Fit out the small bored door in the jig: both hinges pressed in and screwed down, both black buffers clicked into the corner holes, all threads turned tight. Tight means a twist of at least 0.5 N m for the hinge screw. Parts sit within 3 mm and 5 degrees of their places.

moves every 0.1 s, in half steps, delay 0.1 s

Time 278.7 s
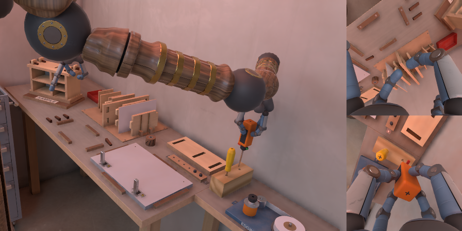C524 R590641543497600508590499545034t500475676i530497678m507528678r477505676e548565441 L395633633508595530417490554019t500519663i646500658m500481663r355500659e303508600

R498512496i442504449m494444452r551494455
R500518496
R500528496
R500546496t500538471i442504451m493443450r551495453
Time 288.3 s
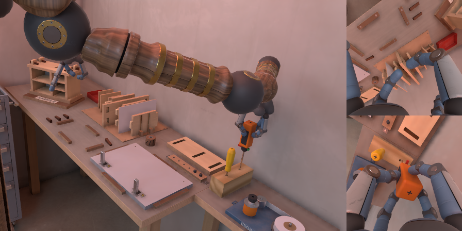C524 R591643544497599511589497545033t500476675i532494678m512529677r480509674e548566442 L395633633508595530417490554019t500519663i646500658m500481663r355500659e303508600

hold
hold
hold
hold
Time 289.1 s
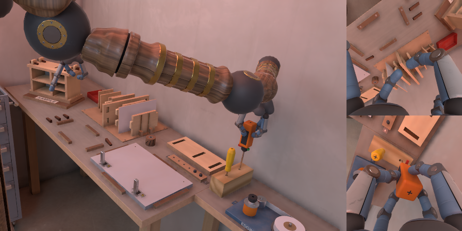C524 R591643544497599511589497545033t500476675i532494678m512529677r480509674e548566442 L395633633508595530417490554019t500519663i646500658m500481663r355500659e303508600

hold
hold
hold
hold
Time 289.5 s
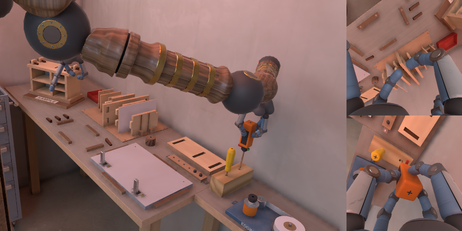C524 R591643544497599511589497545033t500476675i532494678m512529677r480509674e548566442 L395633633508595530417490554019t500519663i646500658m500481663r355500659e303508600

hold
hold
hold
hold
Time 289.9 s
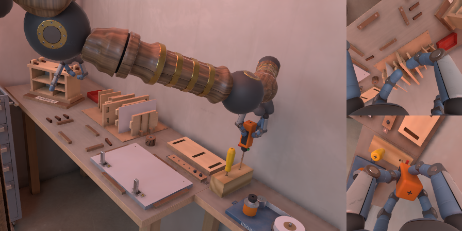C524 R591643544497599511589497545033t500476675i532494678m512529677r480509674e548566442 L395633633508595530417490554019t500519663i646500658m500481663r355500659e303508600

hold
hold
hold
hold
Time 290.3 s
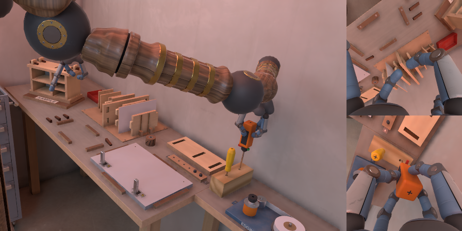C524 R591643544497599511589497545033t500476675i532494678m512529677r480509674e548566442 L395633633508595530417490554019t500519663i646500658m500481663r355500659e303508600

hold
hold
hold
hold
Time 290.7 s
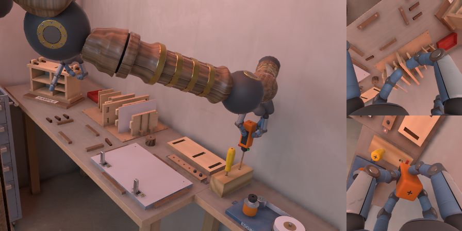C524 R591643544497599511589497545033t500476675i532494678m512529677r480509674e548566442 L395633633508595530417490554019t500519663i646500658m500481663r355500659e303508600

hold
Rt500538471m488444453r548491456
hold
hold
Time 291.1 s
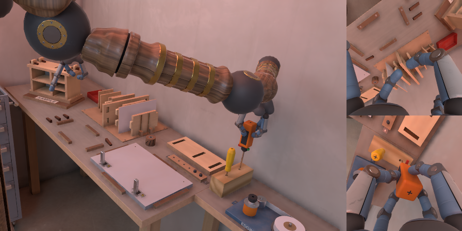C524 R591643544497599511589497545033t500476675i532494678m512529677r480509674e548566442 L395633633508595530417490554019t500519663i646500658m500481663r355500659e303508600

hold
hold
hold
hold
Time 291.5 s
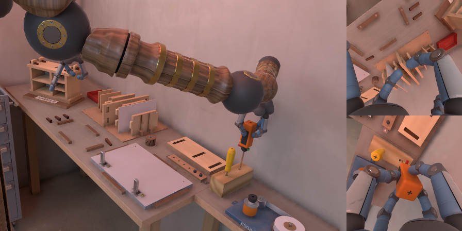C524 R591643544497599511589497545033t500476675i532494678m512529677r480509674e548566442 L395633633508595530417490554019t500519663i646500658m500481663r355500659e303508600

hold
hold
hold
hold
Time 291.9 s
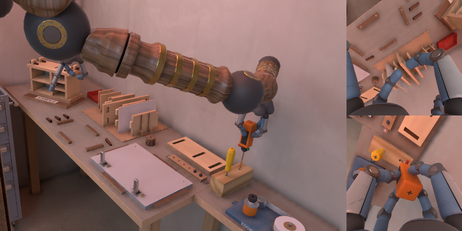C524 R591643544497599511589497545033t500476675i532494678m512529677r480509674e548566442 L395633633508595530417490554019t500519663i646500658m500481663r355500659e303508600

hold
hold
hold
hold
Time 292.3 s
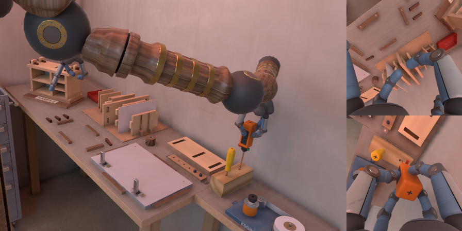C524 R591643544497599511589497545033t500476675i532494678m512529677r480509674e548566442 L395633633508595530417490554019t500519663i646500658m500481663r355500659e303508600

hold
hold
hold
hold
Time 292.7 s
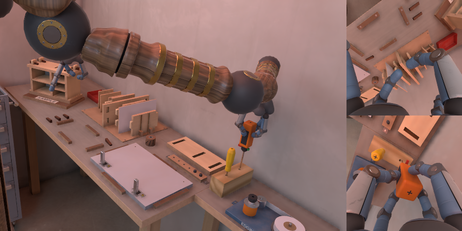C524 R591643544497599511589497545033t500476675i532494678m512529677r480509674e548566442 L395633633508595530417490554019t500519663i646500658m500481663r355500659e303508600

hold
hold
hold
hold
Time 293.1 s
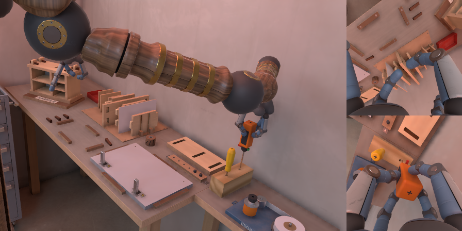C524 R591643544497599511589497545033t500476675i532494678m512529677r480509674e548566442 L395633633508595530417490554019t500519663i646500658m500481663r355500659e303508600

hold
hold
hold
hold
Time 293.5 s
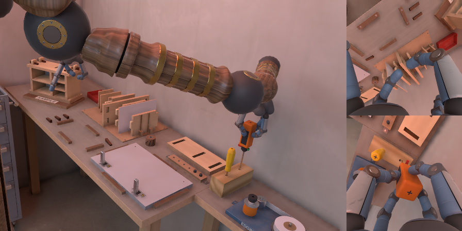C524 R591643544497599511589497545033t500476675i532494678m512529677r480509674e548566442 L395633633508595530417490554019t500519663i646500658m500481663r355500659e303508600

hold
hold
hold
hold
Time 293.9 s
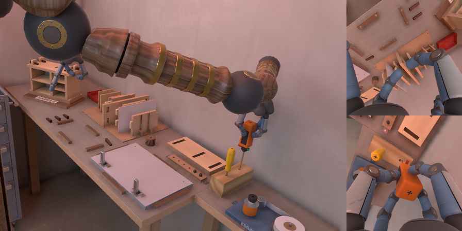C524 R591643544497599511589497545033t500476675i532494678m512529677r480509674e548566442 L395633633508595530417490554019t500519663i646500658m500481663r355500659e303508600

hold
hold
hold
hold
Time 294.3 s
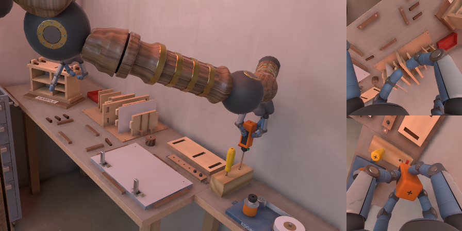C524 R591643544497599511589497545033t500476675i532494678m512529677r480509674e548566442 L395633633508595530417490554019t500519663i646500658m500481663r355500659e303508600

hold
hold
hold
hold
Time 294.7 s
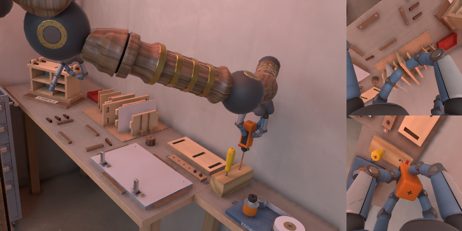C524 R591643544497599511589497545033t500476675i532494678m512529677r480509674e548566442 L395633633508595530417490554019t500519663i646500658m500481663r355500659e303508600

hold
hold
hold
hold
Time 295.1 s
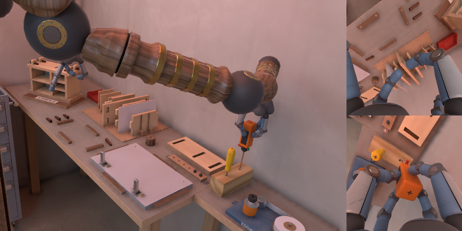C524 R591643544497599511589497545033t500476675i532494678m512529677r480509674e548566442 L395633633508595530417490554019t500519663i646500658m500481663r355500659e303508600

hold
hold
hold
Rt500539470i441506451m488444454
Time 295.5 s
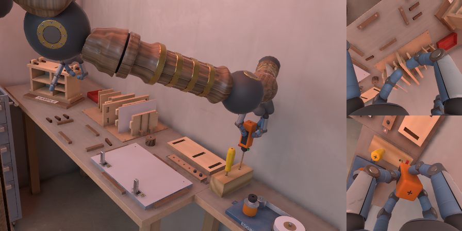C524 R591643544497599511589497545033t500476675i532494678m512529677r480509674e548566442 L395633633508595530417490554019t500519663i646500658m500481663r355500659e303508600

hold
hold
hold
hold
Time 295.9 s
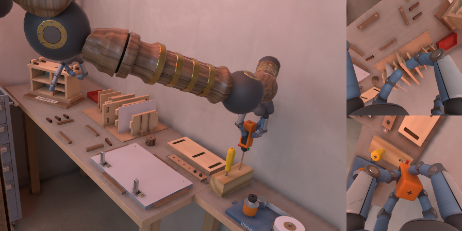C524 R591643544497599511589497545033t500476675i532494678m512529677r480509674e548566442 L395633633508595530417490554019t500519663i646500658m500481663r355500659e303508600

hold
hold
hold
R500500496
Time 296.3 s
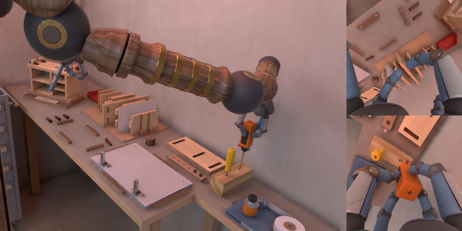C524 R591643544497599511589497545033t500476675i532494678m512529677r480509674e548566442 L395633633508595530417490554019t500519663i646500658m500481663r355500659e303508600

R500496496
R499494494
R497490495500502500500
R496490493500506500500
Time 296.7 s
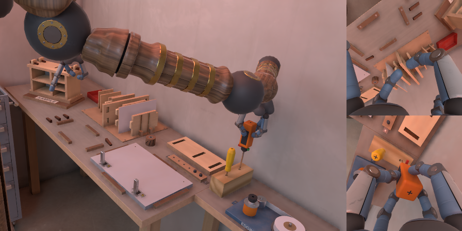C524 R591643544497599511589498545033t500476675i532494678m512529678r480509674e548566442 L395633633508595530417490554019t500519663i646500658m500481663r355500659e303508600

R494492489498506501500
R494496489498506501500
R495498491499506498500
hold
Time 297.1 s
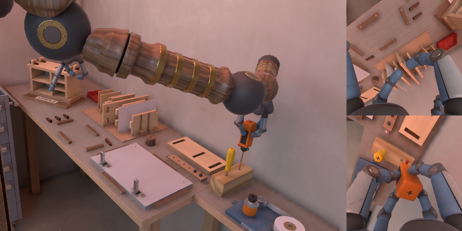C524 R590642543497599510591498542033t500476675i532494678m512529678r480509674e548566441 L395633633508595530417490554019t500519663i646500658m500481663r355500659e302508600

R499500494
hold
hold
hold
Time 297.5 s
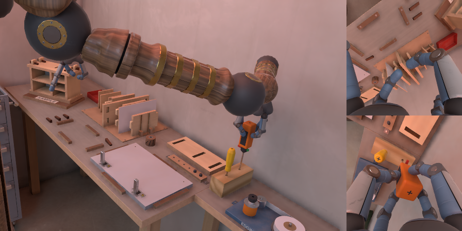C524 R590643543498600510592498540033t500476675i532494678m512529678r480509674e548567440 L395633633508595530417490554019t500519663i646500658m500481663r355500659e302508600

R499496498
hold
R499496498
R499498498
R501500497
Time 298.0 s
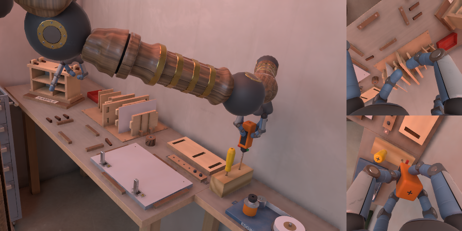C524 R590643543498600510592498540033t500476675i532494678m512529678r480509674e548567440 L395633633508595530417490554019t500519663i646500658m500481663r355500659e302508600

R501504497
R498506496
R498508496
R498508496
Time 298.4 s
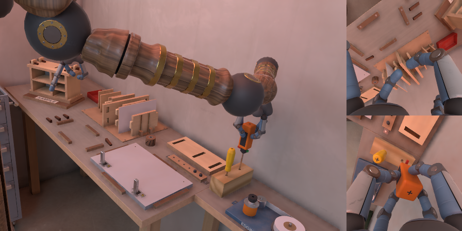C524 R590644543498600510592498540033t500476675i532494678m512529678r480509674e548567441 L395633633508595530417490554019t500519663i646500658m500481663r355500659e302508600

R498508496e499500514
R498508496e500496512
R500506496
R500504496
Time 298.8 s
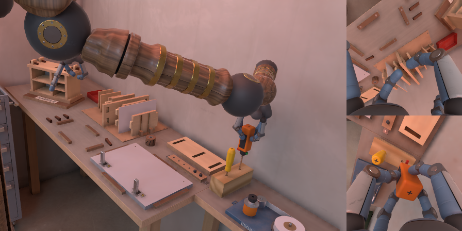C524 R590647543498600510592498540033t500476675i532494678m512529678r480509674e548568441 L395633633508595530417490554019t500519663i646500658m500481663r355500659e302508600

hold
hold
hold
R498506496
R498516496
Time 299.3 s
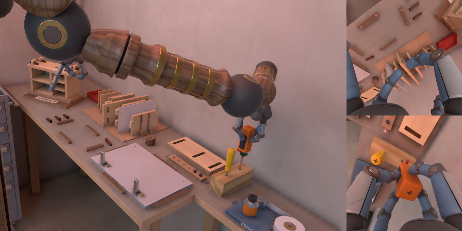C524 R590648543498600510592498540033t500476675i532494678m512529678r480509674e547568441 L395633633508595530417490554019t500519663i646500658m500481663r355500659e302508600

R498524496
R501526497
R501524497
R498520496
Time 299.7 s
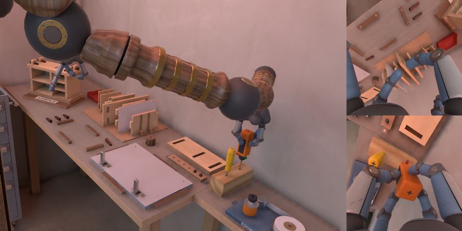C524 R590653543498600510592498540033t500476675i532494678m512529678r480509674e546571442 L395633633508595530417490554019t500519663i646500658m500481663r355500659e302508600

R497516495
R500512496
R500506496
R500504496
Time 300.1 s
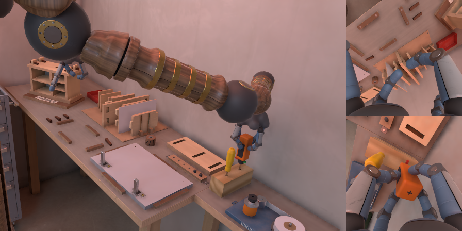C524 R590658543498600509592498540033t500476675i532494678m512529678r480509674e545573443 L395633633508595530417490554019t500519663i646500658m500481663r355500659e302508600

hold
hold
hold
R499496498498496501500t500522487i465503481m495467482r528495481 L514494488500502500500t500503500m500497500
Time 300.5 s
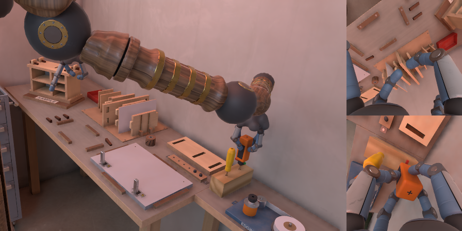C524 R590659543498600510592498540033t500476675i532494678m512529678r480509674e545574443 L395633633508595530417490554019t500519663i646500658m500481663r355500659e302508600

R497496499496492500500t500501500i499500500m500499500r501500500 L534490479
R498496501495488498500t500499500i501500500m500501500r499500500 L558494468497506499500
R498496501494482497500t500499499 L576500456495508498500
R498494501492480498500t500499499i500500499m499501499r499500499 L594506446495510496500e571526545
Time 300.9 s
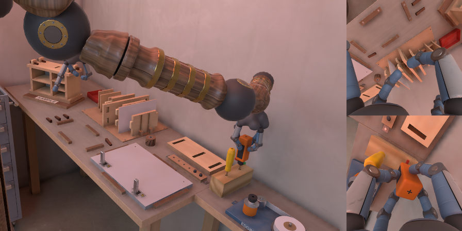C524 R590658543498600507589498545037t500474676i535494679m513531679r478509675e545573445 L402632629509595529418491556024t500522663i646500658m500478663r355500659e307509603

R498492501492482498500t500498499i501500499m500501499r499500499 L602510441494514494500
R497486504495484498500t500489501i508503499m495510500r486496501 L604514440494516494500
R496478502495484498500t500482502i511504500m492513500r477495502 L604516440497516490500
R497468499t500487503i508504501m491511501r478493503e502476520 L603520439499516489500e586552532
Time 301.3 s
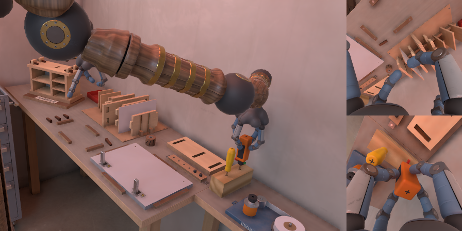C524 R590657544499600501582500557045t500469676i537495678m511534678r473508675e544570450 L424635617515596524424496564024t500522663i646500658m500478663r355500659e323516612

R498458496i504503501m494506501r489495503e507476512 L601522440500516491500
R502438495t500499501m496502501r498497502e509470504 L602524441501516493500
R500424491500500500500t500499500i500501500e511466494 L601526442503516494500
R498434471505496493500e519476455 L586522448505514497500
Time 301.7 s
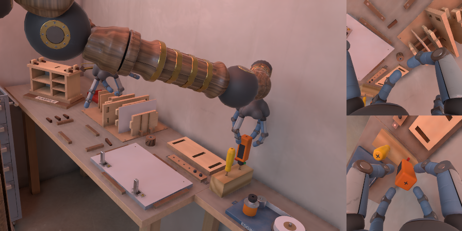C524 R590647545500600500580500560069t500456679i545499679m502545679r454501679e546564449 L448640605523595521432501573024t500522663i646500658m500478663r355500659e342527619

R494452448509494484500m499500500 L570520457504512500500
R493462433512494480500 L565518460503510501500
R491470425513492477500 L566518459503510501500
R490476416513490474500 L574522457503512501500
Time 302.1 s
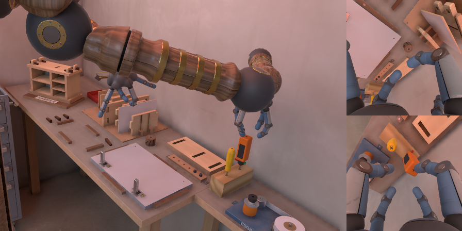C524 R589636536511599506577488563070t500455679i545500679m500545679r455500679e551561431 L466645595526594521439499579024t500522663i646500658m500478663r355500659e362535622

R491480409513490474500e496506372 L582528455504514503500e606528489
R491482400509488479500e488500374 L591532450504516503500e618528483
R489486389504486486500e479498379 L596536447505516504500e623534475
R490488387499484494500e475494388 L598540446504516507500e624536464
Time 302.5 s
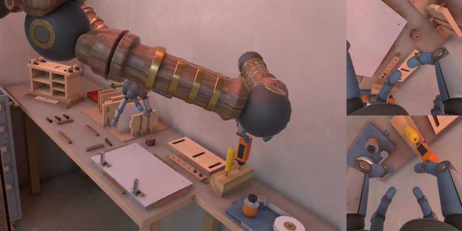C524 R588631516530594517567467567070t500455679i545500679m500545679r455500679e550562401 L484652585526594520448496585024t500522663i646500658m500478663r355500659e385542619

R490490387495484498500e473486401 L597542444502516508500e624536456
R490492387489486501500e476478415 L598544446499514510500e619534446
R492494390485488506500e477474428 L597548449494514515500e617536438
R491500397484490504500e478474439 L594550451493516516500e610542430
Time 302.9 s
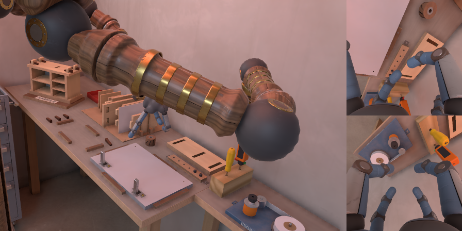C524 R586629491531593518557467575070t500455679i545500679m500545679r455500679e543559376 L507662573521596518459492591024t500522663i646500658m500478663r355500659e412549610

R492504406486490503500 L591554454490514515500e600548424
R492506424489492501500 L585556455490512515500
R493508442491496500500 L580558458489512513500
R494510460495498498500 L569562464490510510500
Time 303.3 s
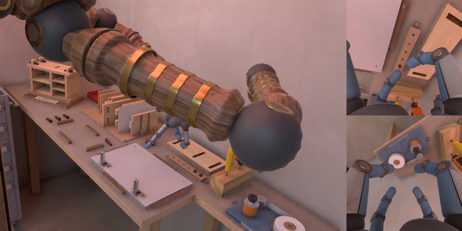C524 R585630470528595511551475582070t500455679i545500679m500545679r455500679e537555361 L528675561509599510470493595024t500522663i646500658m500478663r355500659e435559593

R495510475 L558562473490508508500
R493506488 L543556479493508504500
L528550485495506503500e537542422
L517534493e525526443
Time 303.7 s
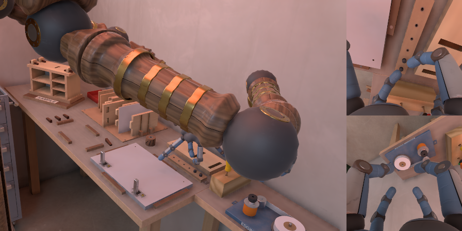C524 R585632463529595509550476583070t500455679i545500679m500545679r455500679e534555357 L540687554501600502477498597024t500522663i646500658m500478663r355500659e448572573

L506520499e516516466
L500514500
L498508501
L498504501
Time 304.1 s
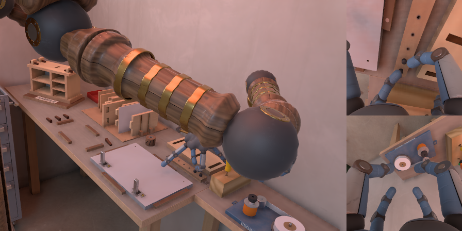C524 R584632463529595509551477583070t500455679i545500679m500545679r455500679e534555357 L544695552500600500479500598024t500522663i646500658m500478663r355500659e451576565

hold
hold
L496498500
hold
hold
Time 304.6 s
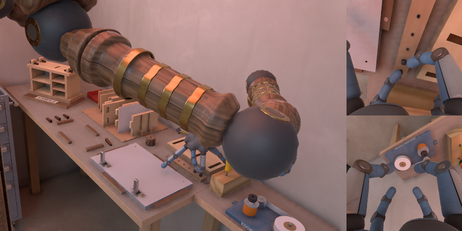C524 R584632463529595509551477583070t500455679i545500679m500545679r455500679e534555357 L544696553500600501479499598024t500522663i646500658m500478663r355500659e451577565

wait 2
L496496500
R496498502 L494496501
R495496503
hold
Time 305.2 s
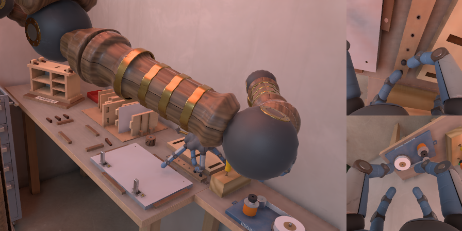C524 R584632463529595509551477583070t500455679i545500679m500545679r455500679e534555357 L544696553500600501479499598024t500522663i646500658m500478663r355500659e451577565

hold
R497498499 L496500500
L496506500
L495510498
L495512498
